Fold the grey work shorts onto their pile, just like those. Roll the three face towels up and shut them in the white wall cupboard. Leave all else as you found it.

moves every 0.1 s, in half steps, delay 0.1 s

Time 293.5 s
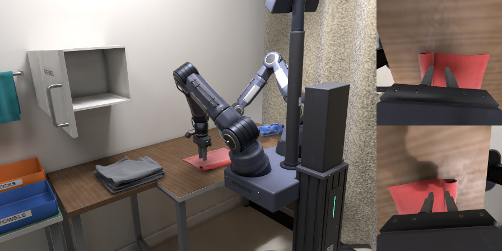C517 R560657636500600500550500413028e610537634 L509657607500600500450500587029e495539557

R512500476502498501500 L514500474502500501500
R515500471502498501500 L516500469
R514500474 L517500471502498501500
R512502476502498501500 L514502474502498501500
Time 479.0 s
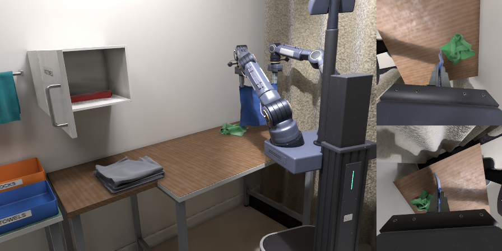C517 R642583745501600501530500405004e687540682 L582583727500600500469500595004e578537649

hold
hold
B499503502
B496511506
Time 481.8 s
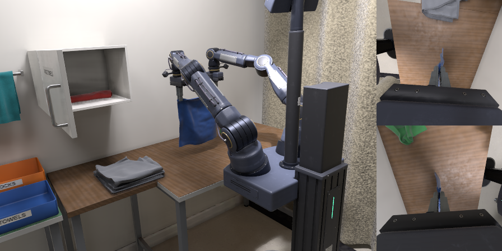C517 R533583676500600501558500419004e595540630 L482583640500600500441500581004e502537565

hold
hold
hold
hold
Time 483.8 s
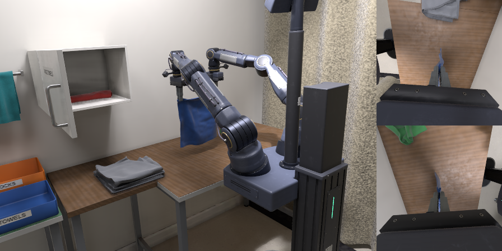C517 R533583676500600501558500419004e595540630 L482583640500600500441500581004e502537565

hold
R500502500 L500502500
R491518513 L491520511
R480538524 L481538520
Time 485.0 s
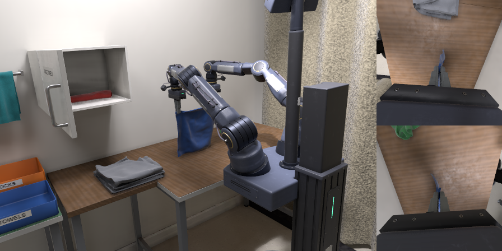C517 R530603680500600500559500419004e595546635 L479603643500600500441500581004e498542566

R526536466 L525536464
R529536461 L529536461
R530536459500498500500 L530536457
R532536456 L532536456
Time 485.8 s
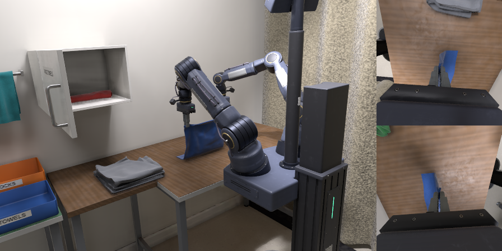C517 R542619664500600501559501419004e610536633 L491619627500600500441500580004e497532553

R529536461 L529536461
R527536464 L527536462
R527536464e518500504 L525536464
R527534464e515500502 L525534464
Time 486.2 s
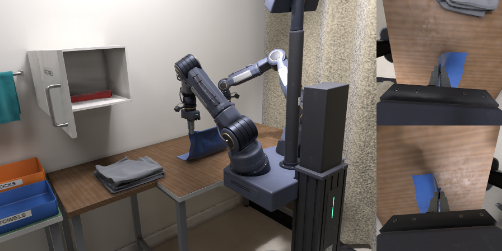C517 R548627657500600500559500419004e614534632 L497627619500600500440500580004e497530550

R527536464 L527534464
R525536464 L527534464
R525534464 L525536464
R525534464 L525536464
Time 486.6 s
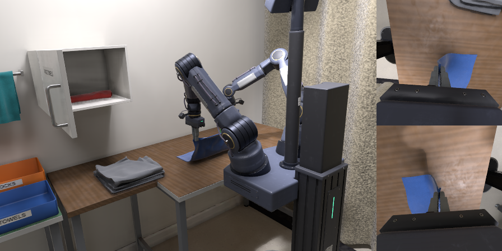C517 R553634649500600500559500419004e617533631 L502634612500600500441500580004e498529548

R527536462 L527536462
R527534464 L527534464
R527534464 L525534464
R525536464 L525536464
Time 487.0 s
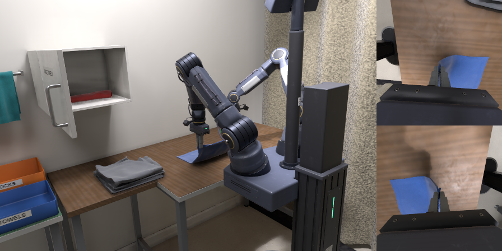C517 R558642642500600500559500419004e617533631 L507642605500600500441500580004e498529549

R525536464 L524536465
R525536464 L525536464
R525538464 L526538466
R524538467 L526538466
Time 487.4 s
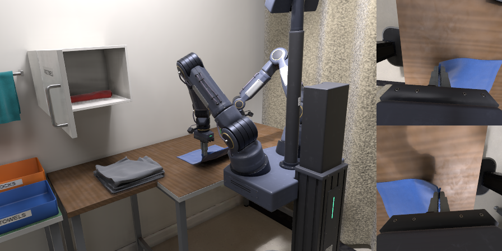C517 R563650635500600500559500419004e616533631 L513650598500600500441500580004e499529551

R524538467 L524540467
R524538467 L524538467
R524540467 L524538467
R522536467 L523536469
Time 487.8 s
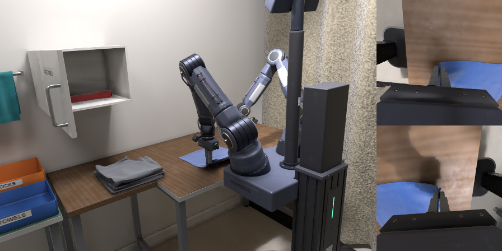C517 R568658628500600500559500419004e611534631 L518658591500600500441500580004e502531557

R515522479 L513524480
L506508490
hold
hold
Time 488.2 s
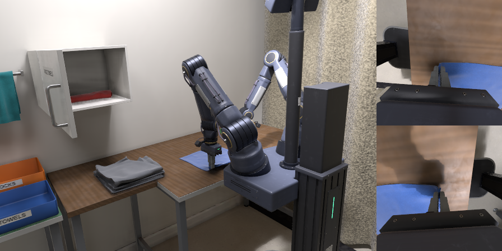C517 R570661626500600500559500419004e609535631 L519661589500600500441500580004e504532559

hold
hold
hold
R498498501
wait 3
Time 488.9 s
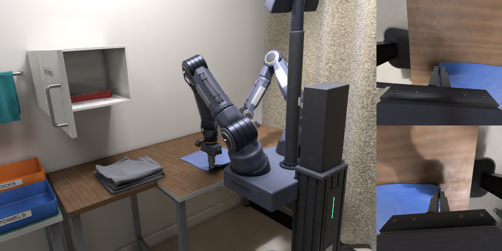C517 R570661626500600500559500419004e609535631 L519661589500600500441500580004e504532559

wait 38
R499494504492498494500 L497494503493500496500
R498486509484498488500 L492486508485500490500
R495484512479500485500 L491484511479500485500
R494488510479500485500 L490486509479500485500
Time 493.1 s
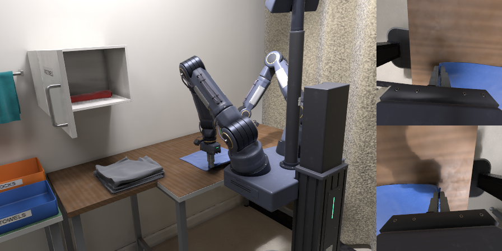C517 R569660628505600493559491420004e612538635 L518660590505600493441508580004e497535557

R494492510477500485500 L490490509479500485500
R492492510477500483500 L492494510479500483500
R492496510477500483500 L492496510476500482500
R491498513474500482500 L491498511474498482500
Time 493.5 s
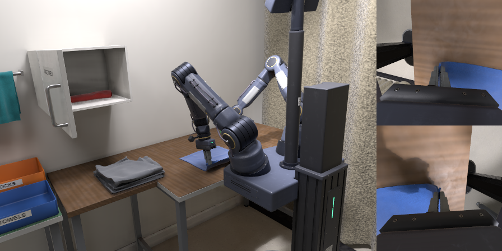C517 R568658630516596478557472423004e611545640 L516658592516596479443527578004e490542558

R491498513474500480500 L491498511474500480500
R491498513474500480500 L491498511474500480500
R492498510474498480500 L491498511474500480500
R492498510474500480500 L491498513472500483500
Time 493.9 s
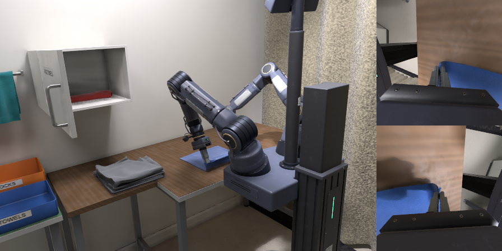C517 R566658633529587461552451430004e606556645 L514658595529588462448548570004e486552563

R492500510476500482500 L491500511474500482500
R493502512477500483500 L492502510477500483500
R493506512479500485500 L492506508479500485500
R492508510479500485500 L492508510477500485500
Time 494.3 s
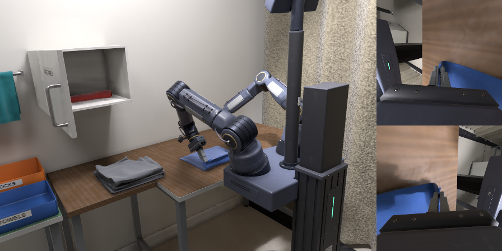C517 R564658636539575447545434440004e599567647 L512658598539575448455566561004e485564570

R492512508479500483500 L492512508477500485500
R494512508479500485500 L494512508479500485500
R497508505487500491500 L497508503487500491500
hold
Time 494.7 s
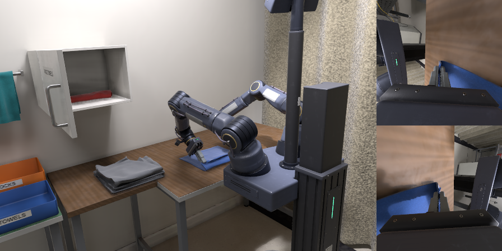C517 R562660638546562437537422450004e593579648 L510660600547562438463578550004e486575575

L501498498
L502498499500502500500
hold
hold
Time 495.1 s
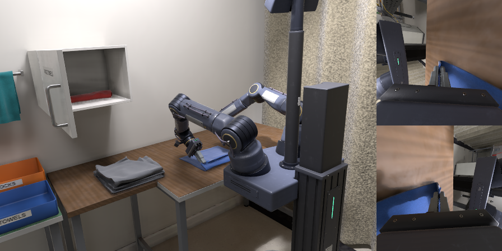C517 R562660638547562436537421451004e592579648 L510661600547562437463579550004e486575576

R501500498499500498500 L499498498
L499500496
R503506495502500499500 L501506496502500499500
R505514495505500503500 L504514493502500501500
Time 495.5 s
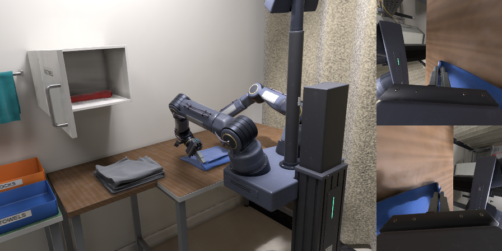C517 R562661638547561436536421451004e592579647 L510661600546562437463578550004e486575575

R507518494505500503500 L506518490505500503500
R508516492505500503500 L508516490505500505500
R509514487505498505500 L508514490505500505500
R509512487505500505512 L511512487505500503512
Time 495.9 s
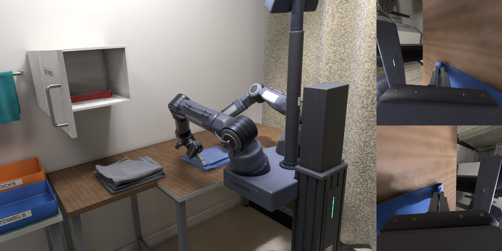C517 R563664637546565439538424448004e594578648 L511664599545565439462576552004e485574575

R508502490505500503500 L509504487
R508494492 L506494490
R504492493 L505492495501500502500
hold
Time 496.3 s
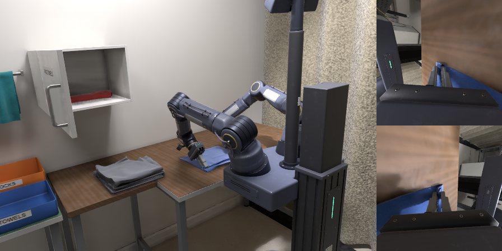C517 R565665635545567441540426446016e595575648 L513665597545566440461575554016e485573574

hold
R500498500 L498498501502500499500
R491494513508500506500 L491492513510500506500
R483488523516500512500 L483486523516500512500
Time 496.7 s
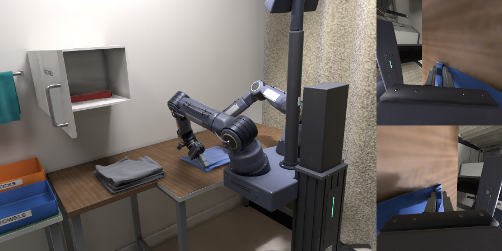C517 R564665635545567441540426446016e595575648 L512665597544568441460574555016e485571573

R484480519523500517500 L487482520521500517500e497462482
R492478508526500518500 L492480510526500518500e497448472
R496474501526500520500 L499474502528500519500
R498474499529500521500e538436488 L504472501528500519500
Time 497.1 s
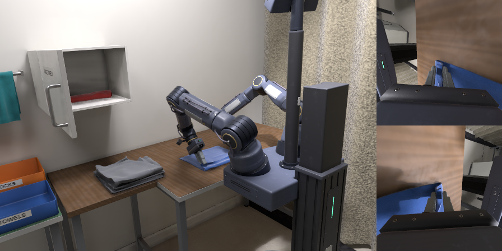C517 R561661638536581453548441435016e600563646 L510661601535581453452559565016e485560568

R496476495529500521500 L507476502529500521500
R498484492529500521507 L506484500529500521507
R500492492529500521500 L507492496529500521500
R504498491529500521500 L508498492528498519500
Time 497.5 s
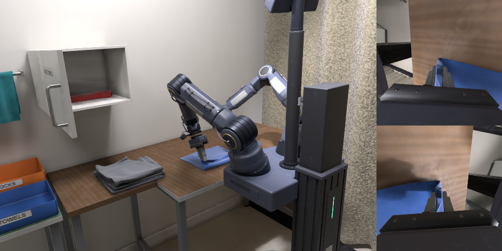C517 R561657638522593471555463425016e607550642 L511657601522593470445537575016e488547561

R508500483529500521500 L513500488529500521500
R513500478528500519500 L516500483529500521500
R515500473528500519500 L521500478529500521500
R515500473526500520500 L520500476526500518500
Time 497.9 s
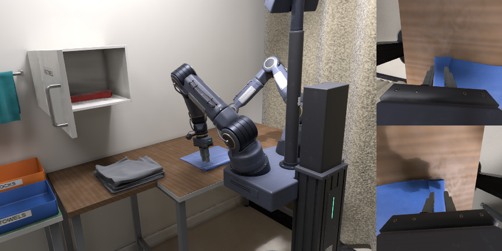C517 R563658634508599490559487420023e610540636 L514658598507599490441512580023e495536557

R509498481516500512500 L516498483518500512500
R504498493505500505500
hold
hold
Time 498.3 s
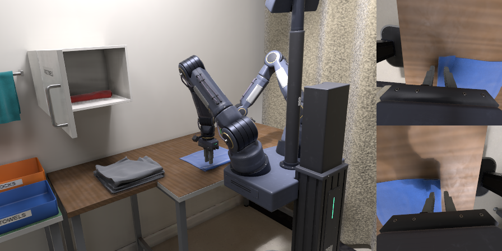C517 R564658631500600500560500420023e610536632 L516657596500600501440499580023e500532557

R501506498505502503500 L504508505502502501500
R501516498508502506500 L506518509505504505500
R501522498505502505500 L506524509
R501522498503502503500 L503524503503502503500
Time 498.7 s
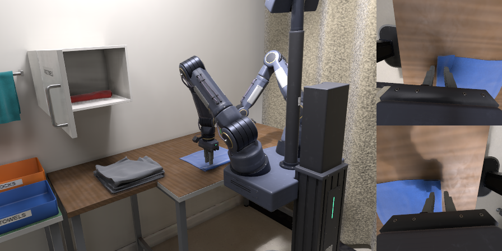C517 R564660631498600503559504419023e608536631 L517660597498600503442497581023e503534561

R499524498 L501526502
R499526498 L500524500
R501526502 L500526500
R500526500 L499526498
